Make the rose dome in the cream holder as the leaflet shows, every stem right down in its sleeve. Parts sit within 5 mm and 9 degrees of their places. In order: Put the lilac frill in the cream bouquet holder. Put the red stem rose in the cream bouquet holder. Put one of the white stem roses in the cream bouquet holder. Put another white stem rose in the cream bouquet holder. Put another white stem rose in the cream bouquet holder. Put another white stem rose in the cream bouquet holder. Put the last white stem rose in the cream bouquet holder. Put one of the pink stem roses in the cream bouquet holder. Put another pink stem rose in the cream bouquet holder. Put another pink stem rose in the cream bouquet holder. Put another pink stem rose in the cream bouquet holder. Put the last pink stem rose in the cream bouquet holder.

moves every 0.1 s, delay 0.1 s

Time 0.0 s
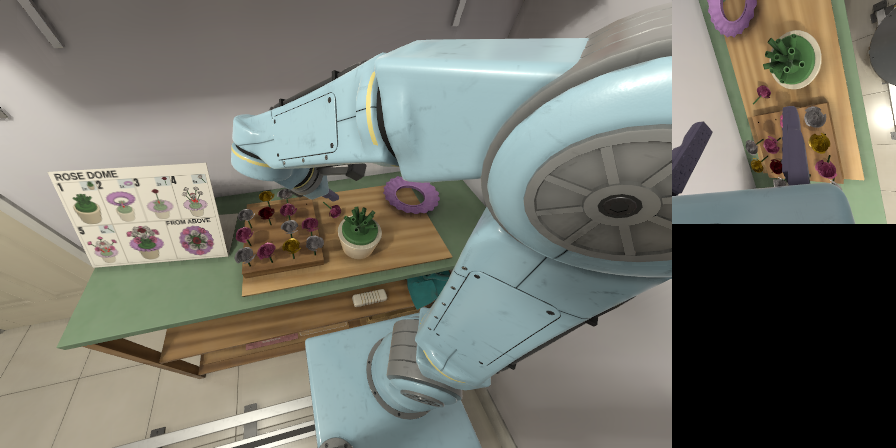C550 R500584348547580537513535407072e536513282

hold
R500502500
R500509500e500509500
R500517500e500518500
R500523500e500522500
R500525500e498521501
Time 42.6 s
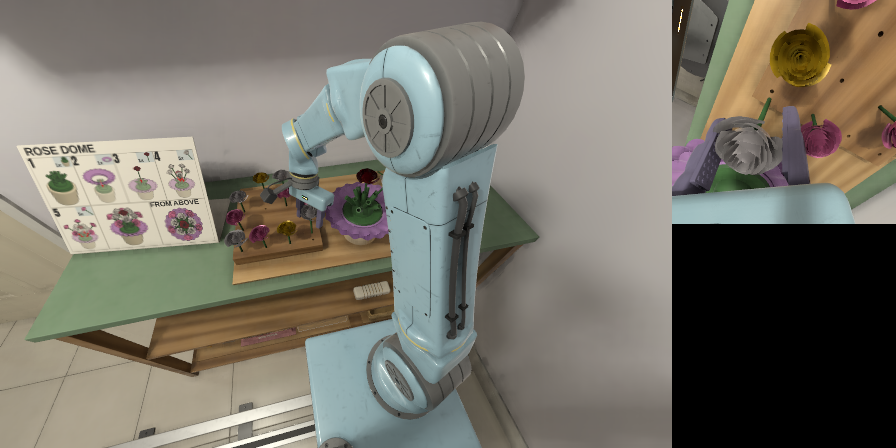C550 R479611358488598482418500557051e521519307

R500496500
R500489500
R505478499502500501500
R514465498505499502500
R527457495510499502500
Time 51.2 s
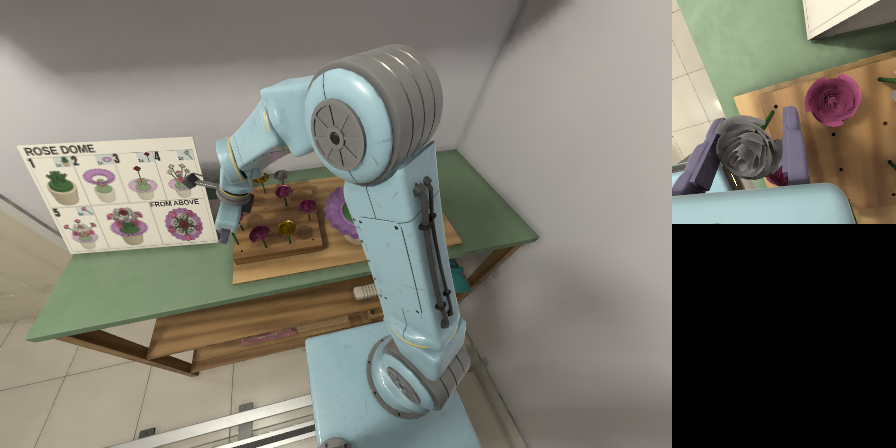C550 R432611351457590495488500599051e509523310

R511472501501499498500
R522464503502497496500
R536462505503493493500
R547465507505490489500
R553469508506489486500
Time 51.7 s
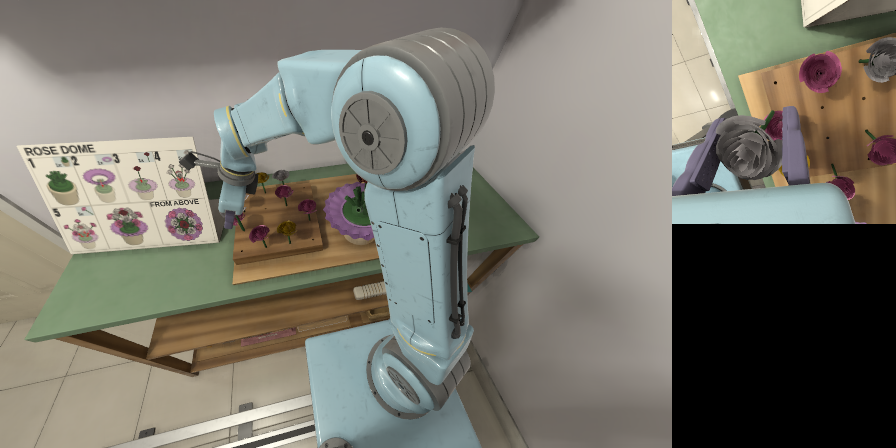C550 R442596353462592496483498598051e517519303

R556474508505488485500
R560478509504487484500
R560482509504486484500
R560487509503487484500
R560492510502488485500
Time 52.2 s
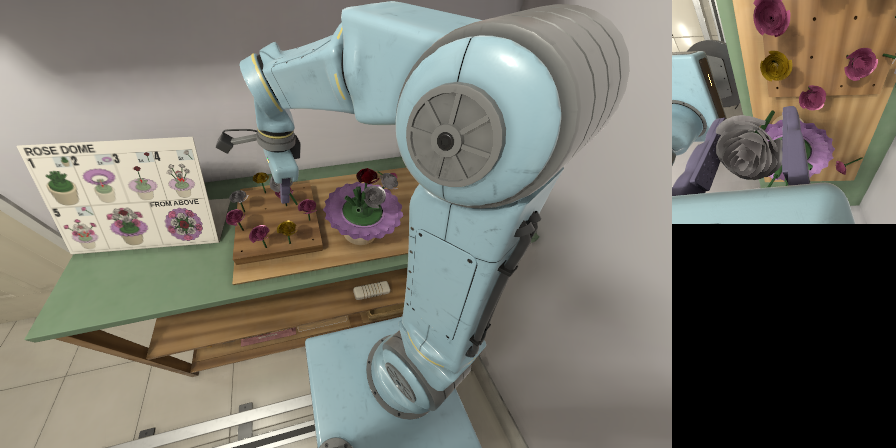C550 R469583357485599499462496592051e527515294

R556502512502490488500
R547512511501493492500
R529516509
R514515506500499498500
R505510503
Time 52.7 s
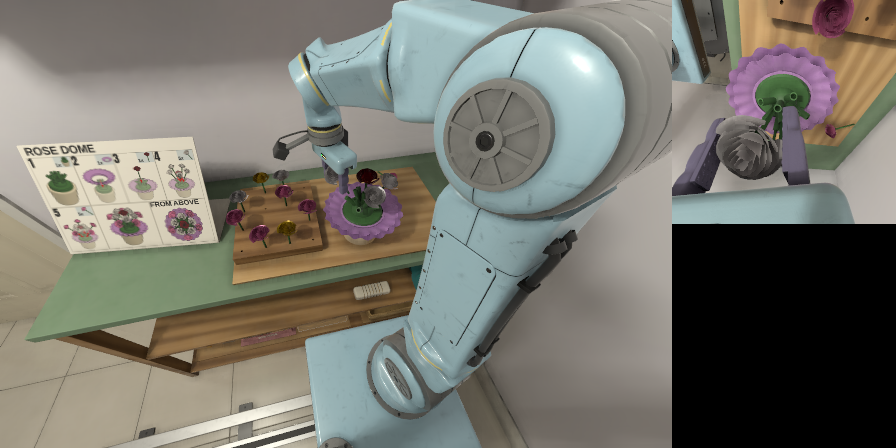C550 R498584363506600501446502584051e532514292

hold
hold
hold
R502503502
R504506503
R505509503
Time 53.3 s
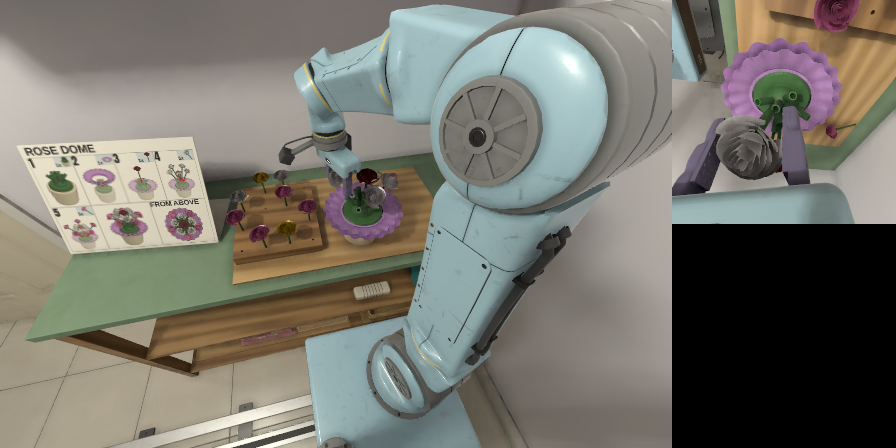C550 R499586363507600502446502584051e532514293

R504509503
R504509503
R504510503
R506513503
R507515504
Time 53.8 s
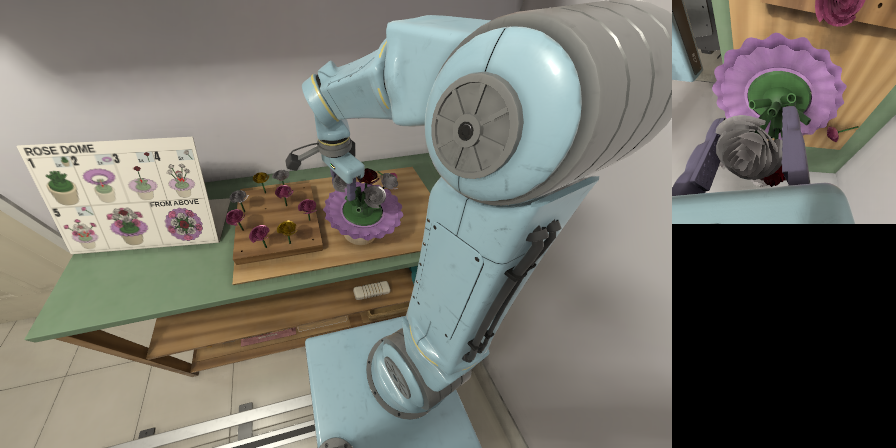C550 R502592365507600501446502584051e531514295

R506513504
R504510503
R502506501
hold
hold
